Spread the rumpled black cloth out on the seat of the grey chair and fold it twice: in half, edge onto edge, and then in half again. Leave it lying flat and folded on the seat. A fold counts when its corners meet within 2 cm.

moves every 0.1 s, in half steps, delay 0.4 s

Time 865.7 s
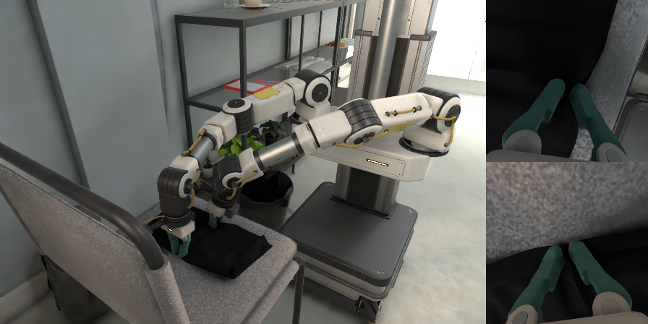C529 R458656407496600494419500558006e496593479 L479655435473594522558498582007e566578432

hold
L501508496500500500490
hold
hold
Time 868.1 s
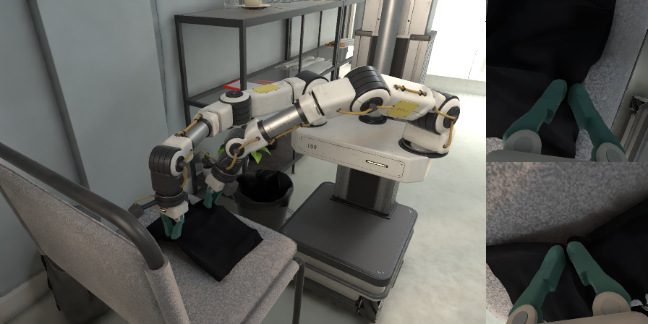C529 R455643409496600495419500558002e494587481 L475640436459591502556524579002e569560435

R502496501
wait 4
R495468505498500500500 L497466505495500503500
R490436509498500499500 L490436511491500504500
R487418513497500497500 L487418513491500506500
R488424511497500495500 L486424512491500506500
R486428512 L486426510491500506500
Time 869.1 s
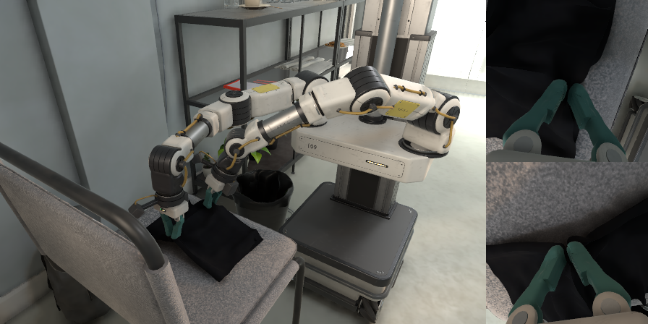C529 R455642409496600495419500558002e494586481 L475639436459591502556524579002e569560435

R488430511497500497500 L486430510493500506500
R488434511 L488434509495500505500
R488438511497500497500 L488438509495500503500
R488440511 L488440511
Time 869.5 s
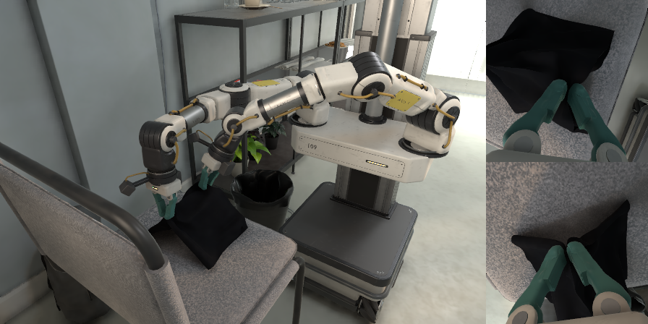C529 R452627411499600492419504558002e494581483 L472624438455589496555532577002e570554439

R488446511500500498500 L490446511497500503500
R496466507 L495466505
L499486502
R502498501
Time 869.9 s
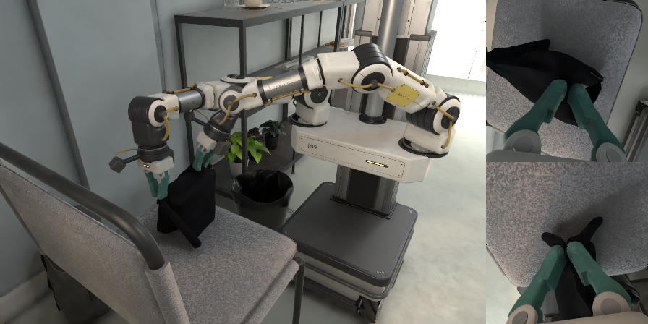C529 R449614413501600490419506558002e495575482 L469611440452588492554536576002e571550442

hold
hold
hold
hold
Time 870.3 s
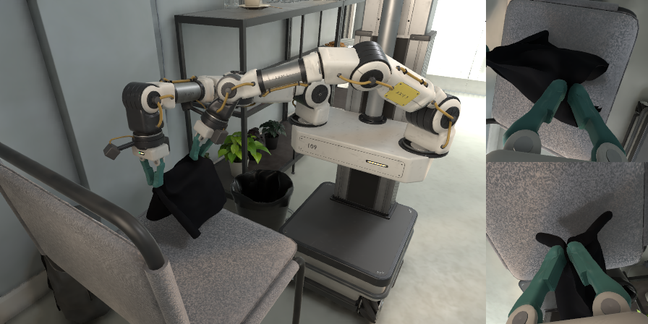C529 R448609414501600490419507558002e497571479 L468606441452587491553537576002e571549444

hold
hold
hold
hold
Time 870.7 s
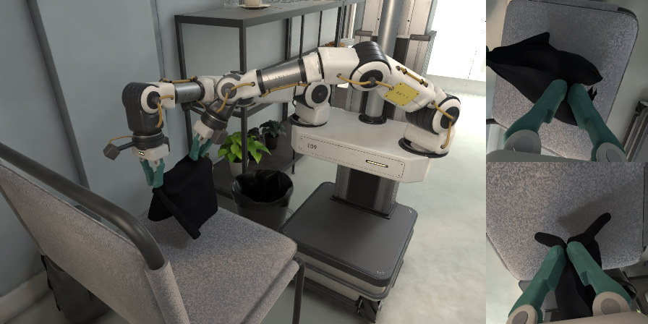C529 R448609414501600490419507558002e497571479 L468606441451587491553537576002e571549444

hold
hold
hold
hold
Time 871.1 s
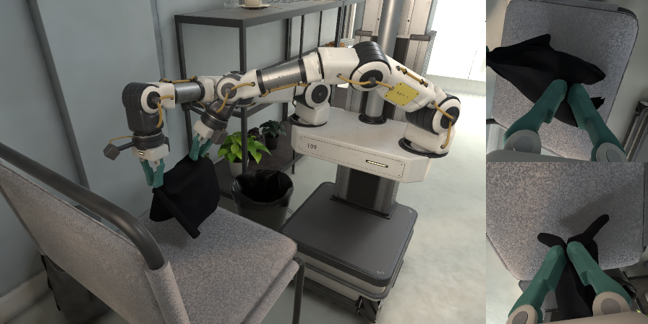C529 R448609414501600490419507558002e497571479 L468606441451587491553537576002e571549444

L502496500
hold
hold
hold
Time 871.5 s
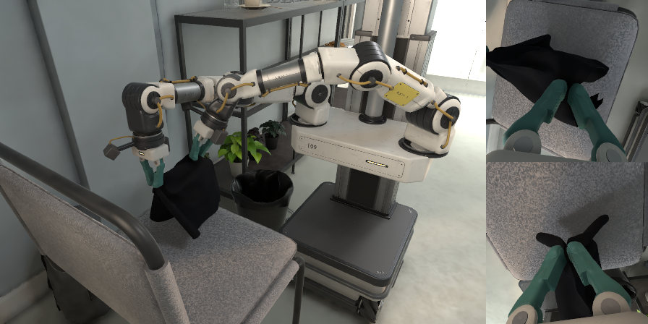C529 R448609414501600490419507558002e497571479 L468606441451587491553537576002e571549444

hold
hold
hold
hold
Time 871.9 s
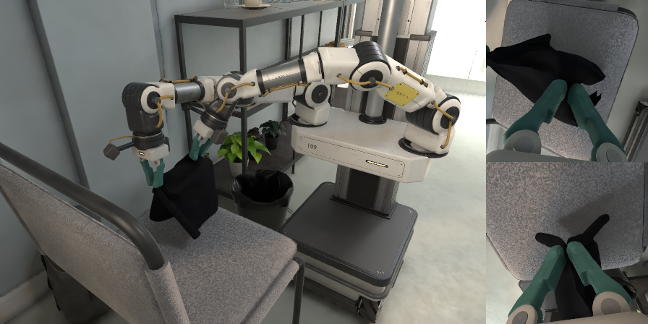C529 R448609414501600490419507558002e497571479 L468606441451587491553537576002e571549444

hold
hold
hold
hold
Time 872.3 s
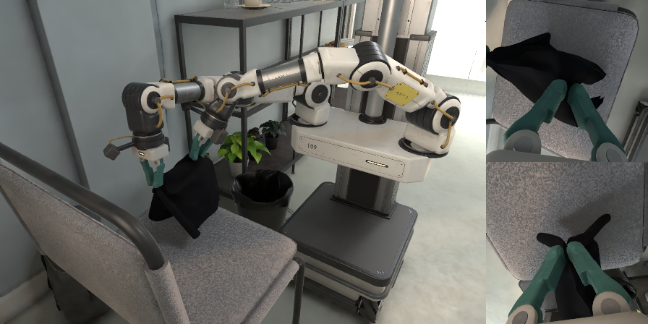C529 R448609414501600490419507558002e497571479 L468606441451587491553537576002e571549444

hold
hold
hold
hold
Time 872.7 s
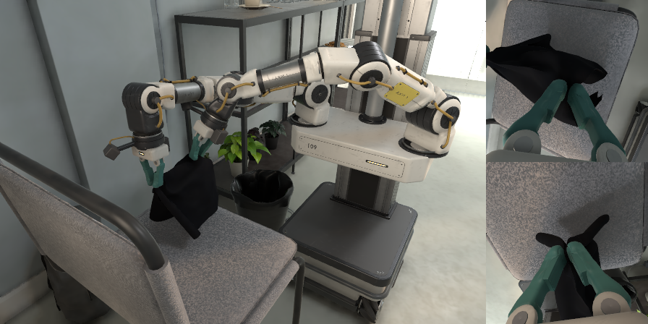C529 R448609414501600490419507558002e497571479 L468606441451587491553537576002e571549444

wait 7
R500498500502498510500e497490513 L502498501502502501500
R499498502505498521500 L500500502505504505500
R499500502507498527500 L500500502508504506500
R499500502507498527500 L500500502510504506500
R499500502507498527500 L500498502510504506500
R497498503507500527500 L499498502510504506500
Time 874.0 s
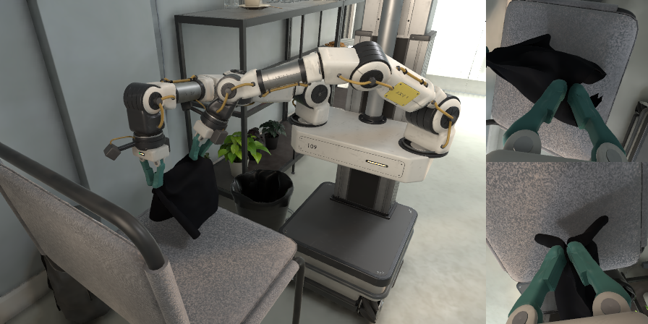C529 R448609414499600491419505558002e497571480 L468606441451587492554537576002e571549443

R497498503507500527500 L499500504510502506500
R498498500507498527500 L499500502510502506500
R498498500507498527500 L500500502508504506500
R499498502506498525500 L500500502507504504500
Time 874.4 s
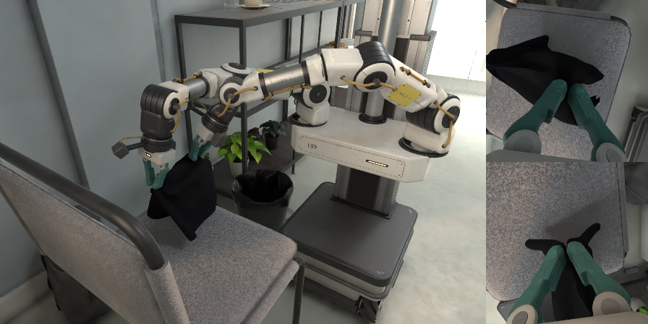C529 R447610414479598496419485556002e494568486 L467606441447585499554535576002e572548441

R499496502504500518500
hold
R502498500
hold
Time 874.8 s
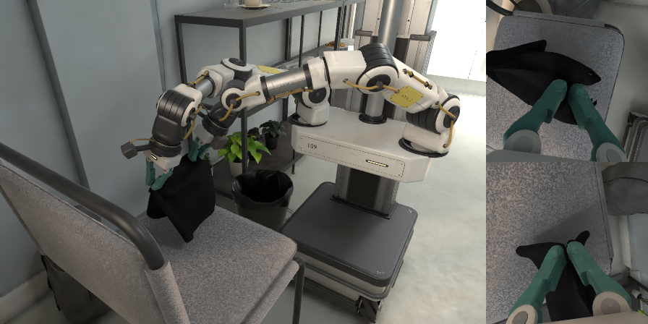C529 R446610415461592500423467555002e494565488 L467606442444583505555532577002e573549438

hold
hold
hold
hold
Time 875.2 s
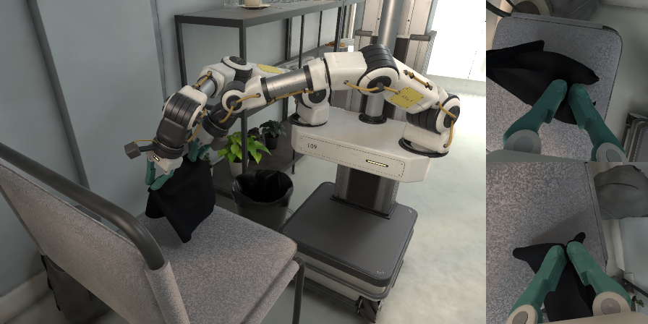C529 R446610415456590501425463554002e494564489 L467607442444582507555531577002e573549437

hold
R499498504500500498500 L499496502
R479498517494500491500 L479498517
R460500532488500482500 L460500530
R457502535482500478500 L457502533
R469504526482500478500 L467504526
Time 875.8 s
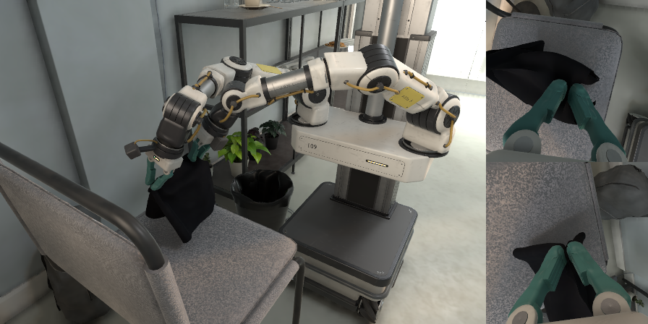C529 R446610415456590501425463554002e494564489 L467607442444583507555531577002e573549437

R486510512488500482500 L485510514
R500522502491500490500 L500522502
R514536490 L512536491
R523544484 L523542484
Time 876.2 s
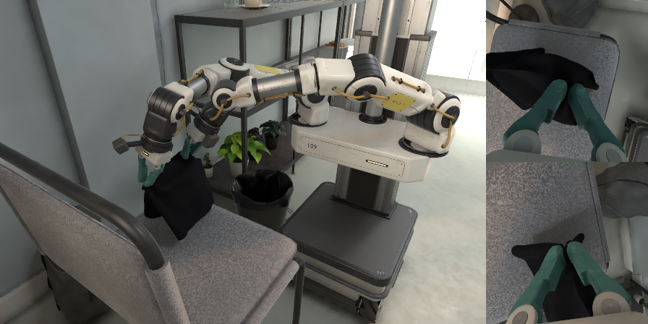C529 R439610419466594495421475556002e492566493 L460607446444583507555531577002e568556442

R537536475503500503500 L539536474
R551524465506500507500 L553524465
R565512455507500511500 L567514455
R575512451509500510500 L576514449
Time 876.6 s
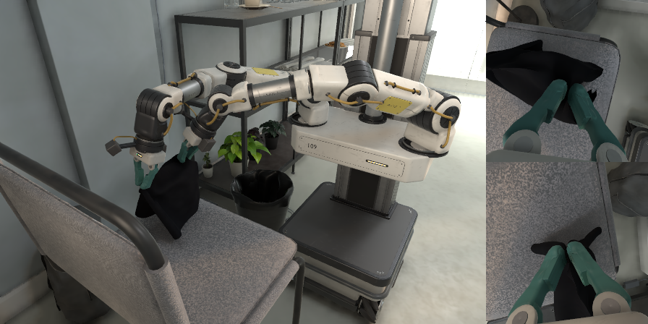C529 R438615420474596488420486558002e490570495 L459612448444582507555531577002e566559443

R574516449506500509500 L576520449e550468451
R570524450506500507500 L572526450
R568536451504498507500 L570536450
R569542453504500507500 L568544451
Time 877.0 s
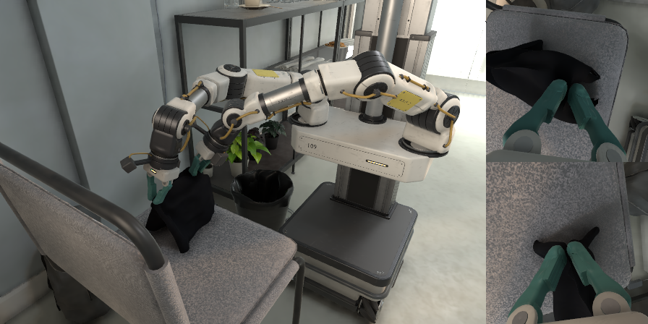C529 R447621414470595491420481557002e491570492 L468618441443582507555532577002e573551436

R567546453503500505500 L569548453
R565544455503500505500 L567546455
R563542456 L565546455
R564542458503500503500 L563546456
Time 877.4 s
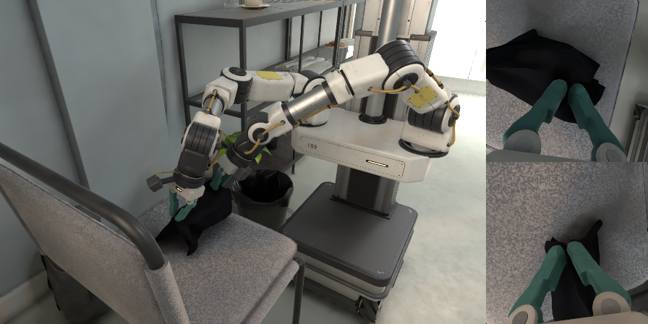C529 R462626404465594495422474556002e495571483 L483623431443582507555532577002e582545427

R560544459503500503500 L560546457
R555542462 L554544460
R549540466501498504500 L549544466
R544538469 L546542470
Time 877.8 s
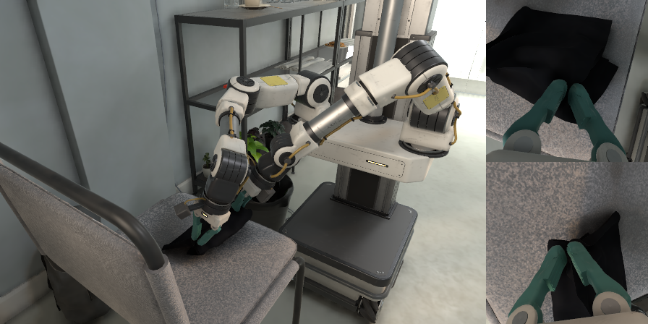C529 R475636394462592497423470556002e500575473 L496633421444582507555531577002e590545420

R541538472500500502500 L541540474
R534534478500500502500 L536538477
R522522489 L521524485
hold
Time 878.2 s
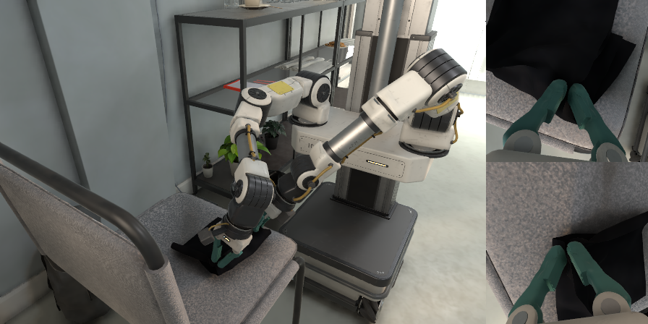C529 R486645386460592499423467555002e508581464 L507643413444582507555531577002e595548413

hold
hold
hold
hold
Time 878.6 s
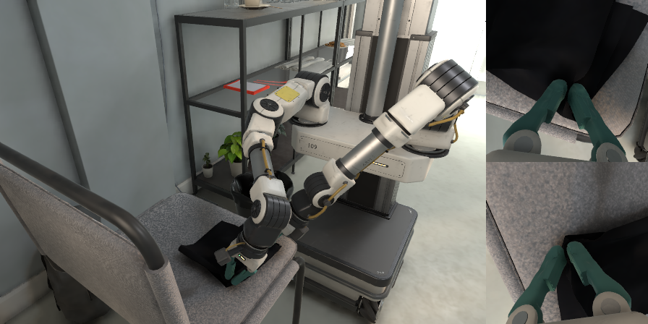C529 R492652381459591500423466554002e514586459 L514650408444582507555531577002e599552409

R499494502 L499492504
R488470511497500497500 L485466514
R478442520496502491500 L469438526498498499500
R470426528495502489500 L460422532497498497500
R466424531495500489500 L461420534497498495500
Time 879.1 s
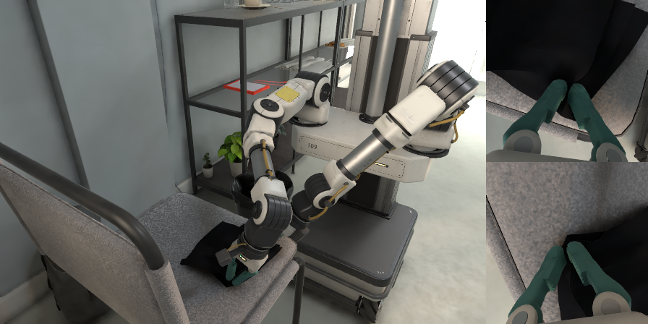C529 R493652381459591499423466554002e514586459 L514650408444582507555531577002e599552409

R466426531493500489500 L466422531
R467426533493502489500e464472546 L470424530497500497500
R470426536493508489500 L476424528497506497500
R469422540493516489500 L480422529497514497500
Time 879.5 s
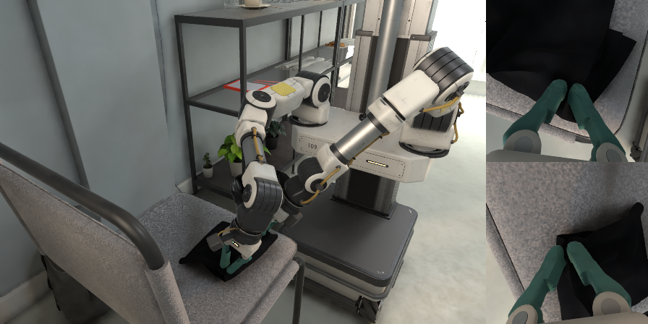C529 R489643384463593497422471556002e508580464 L509641412445583505555531578002e597545414

R470418548493522489500 L487418532497520497500
R474418554493524489500 L490420537497522495500
R477426557493524489500 L496428536495522495500
R481440558493524489500 L502442534495522497500
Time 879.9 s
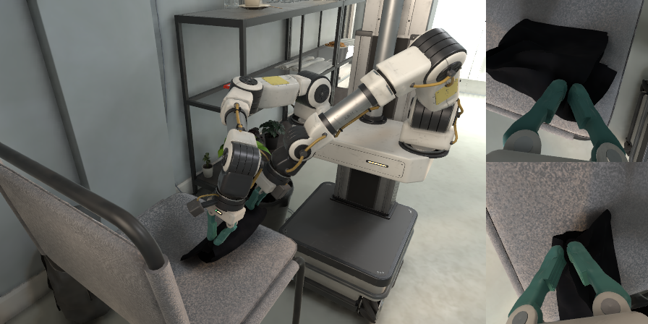C529 R482628391470595493421479558002e501573473 L503625418447585504556531577002e596539421

R485464559496528491500 L509464531495526497500
R491482558496532493500 L515482527495530497500
R496494559497536495500 L518494524495532497500
R499496564497538497500 L520496524495534497500
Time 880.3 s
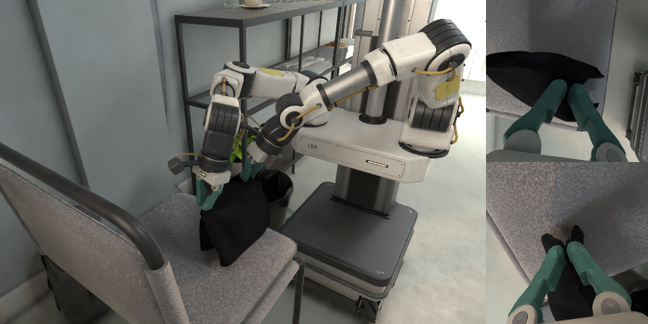C529 R477613401476597492430489571002e496566484 L501610425451587509568531567002e599535423

R502498567499538496500 L523498525495536497500
R506498568499538496500e491496556 L525498525495536497500
R509500570499538496500 L526498524495534497500
R513500571497540497500 L526498524495534497500
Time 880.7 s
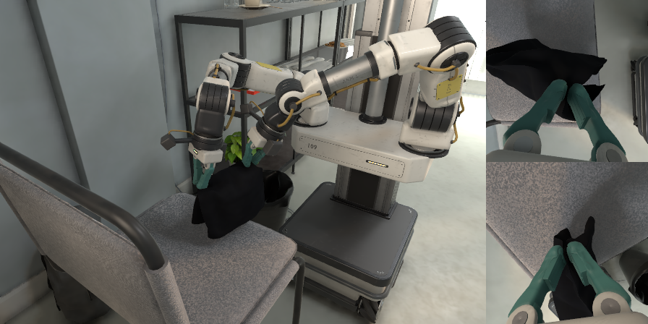C529 R474608413479598493446495584002e492562495 L503605430455588515580532551002e601534423

R519500570497540497500 L527498526494536499500
R524498566497538497500 L528498524494536499500
R528500565499538496500 L528500524493536498500
R532500566499540496500 L528500524493536498500
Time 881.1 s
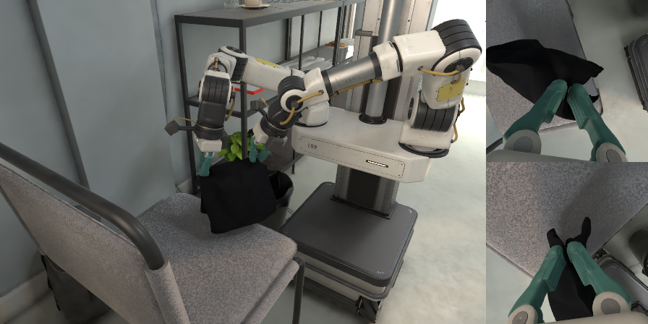C529 R475607426480598496469497595002e491560507 L508605435462590522590532529002e603535420

R537502569500540498500e511492555 L529502526494534499500e505494503
R543506574500540498500 L531506527494534501500e507492504
R547510577501538498500 L534510529494536501500
R549514577502538500500 L534514529494536501500
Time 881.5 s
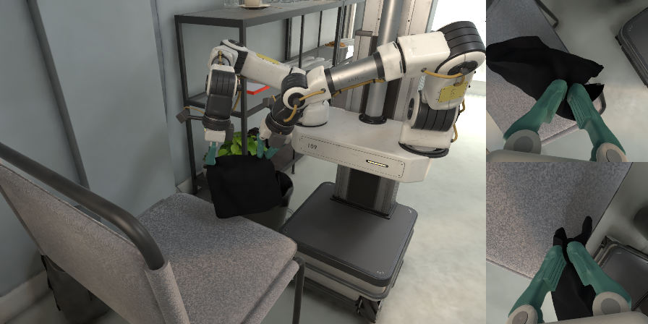C529 R479607440481598499495500600002e492558519 L513605440469591526595532504002e605536419

R548518573502538500500 L531518526494536501500e502498500
R545522565500540500500 L528520524494536501500e498494507
R535526553500536498500 L523524519494532501500
R528532539501532498500 L517530512494528501500
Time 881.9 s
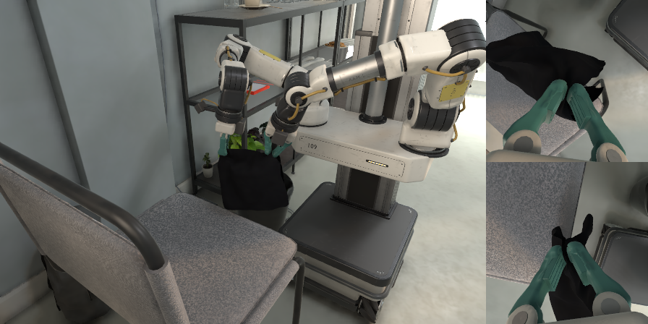C529 R487609455482598503521501598002e495556532 L519606446475592529593531479002e606535419

R521546526501522498500 L514544507496520501500
R517560519500514500500 L509560504497512503500
R513576513500510500500e488520495 L507576504499508502500
R511582510500510500500e483526490 L507582502499508502500
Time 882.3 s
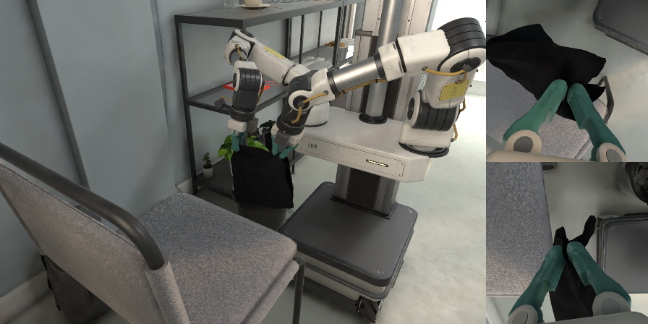C529 R495613468484598507545501589002e500554542 L524610451481593531584531456002e606535419

R507556504 L504556501
L502522501
hold
R502498500
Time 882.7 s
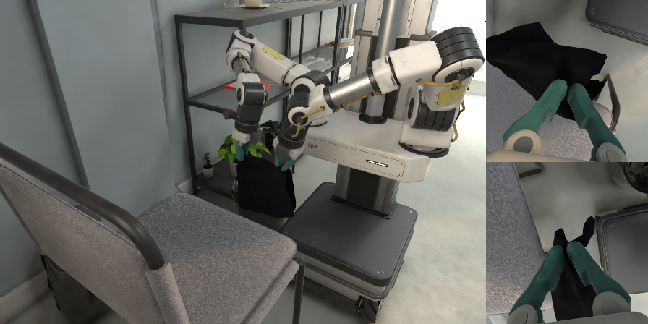C529 R498625472485598510556500583002e499556543 L526622452484594530579531447002e602539417

hold
hold
hold
hold
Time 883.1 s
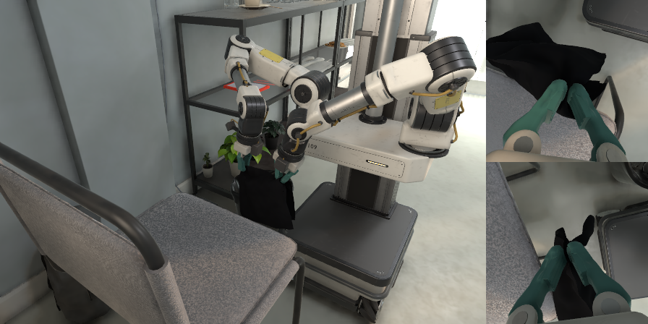C529 R499633473486598510558500581002e498559542 L526630452484594530577531445002e599542416

hold
L502498500
hold
hold
